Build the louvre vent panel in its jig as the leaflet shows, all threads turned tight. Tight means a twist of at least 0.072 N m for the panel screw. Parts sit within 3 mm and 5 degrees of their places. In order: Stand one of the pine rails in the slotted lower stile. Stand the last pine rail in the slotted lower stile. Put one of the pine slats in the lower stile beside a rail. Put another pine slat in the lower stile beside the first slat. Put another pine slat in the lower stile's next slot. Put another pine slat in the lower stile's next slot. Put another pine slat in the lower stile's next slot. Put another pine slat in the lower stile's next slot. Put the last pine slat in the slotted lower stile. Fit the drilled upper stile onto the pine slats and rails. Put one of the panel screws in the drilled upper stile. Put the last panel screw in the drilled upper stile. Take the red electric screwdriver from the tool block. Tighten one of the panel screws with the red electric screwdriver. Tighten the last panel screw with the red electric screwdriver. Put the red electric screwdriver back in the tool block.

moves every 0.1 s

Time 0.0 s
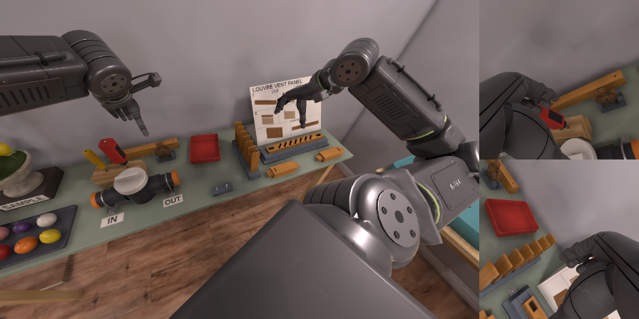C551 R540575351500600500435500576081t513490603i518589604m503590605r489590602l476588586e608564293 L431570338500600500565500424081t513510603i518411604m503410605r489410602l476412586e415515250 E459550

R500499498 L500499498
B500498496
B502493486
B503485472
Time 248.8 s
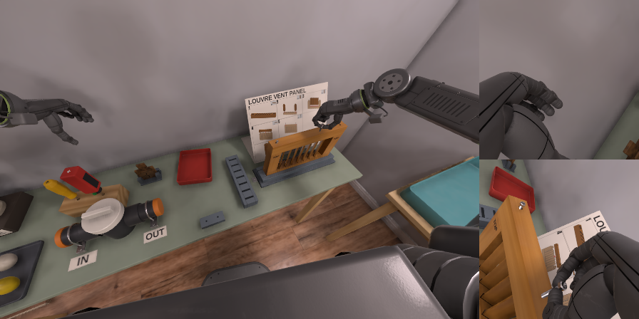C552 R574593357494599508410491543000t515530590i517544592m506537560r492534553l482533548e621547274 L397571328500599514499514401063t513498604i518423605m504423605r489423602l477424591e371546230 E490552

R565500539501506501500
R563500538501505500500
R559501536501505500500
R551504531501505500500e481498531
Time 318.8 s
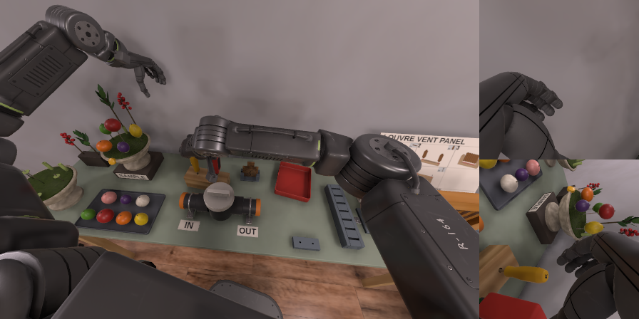C548 R471590334515584553402505520072t513497604i518582605m503582606r489582602l477581589e560555292 L433556378505599513462514409063t513498604i518423605m504423605r489423602l477424591e389545291 E517547

R498484488e499482500
R499493491e499494500
Re499498500
R500499497
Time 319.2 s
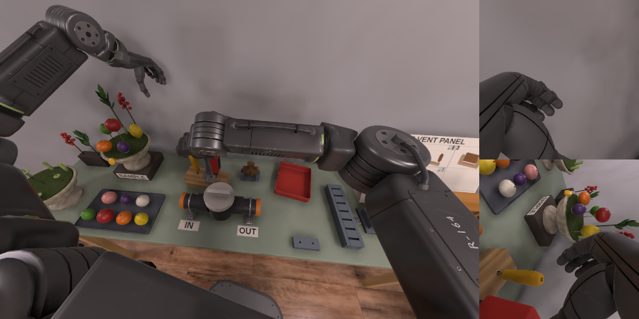C548 R470587332515584553402505520072t513497604i518582605m503582606r489582602l477581589e560551292 L433556378505599513462514409063t513498604i518423605m504423605r489423602l477424591e389545291 E517547

hold
hold
hold
hold
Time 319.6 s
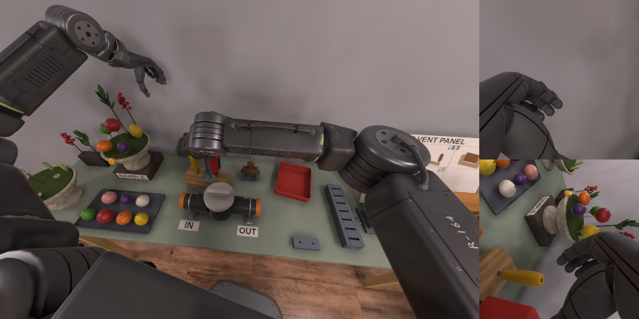C548 R470587332515584553402505520072t513497604i518582605m503582606r489582602l477581589e560551292 L433556378505599513462514409063t513498604i518423605m504423605r489423602l477424591e389545291 E517547

hold
hold
hold
hold
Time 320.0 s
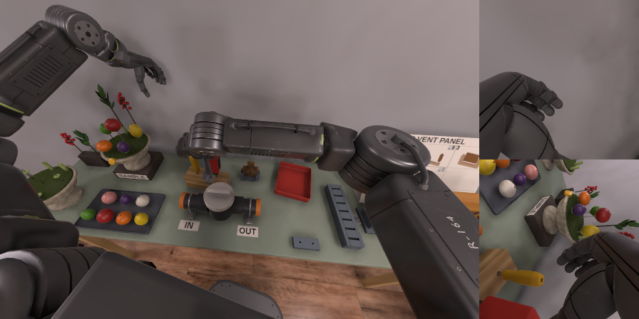C548 R470587332515584553402505520072t513497604i518582605m503582606r489582602l477581589e560551292 L433556378505599513462514409063t513498604i518423605m504423605r489423602l477424591e389545291 E517547

done
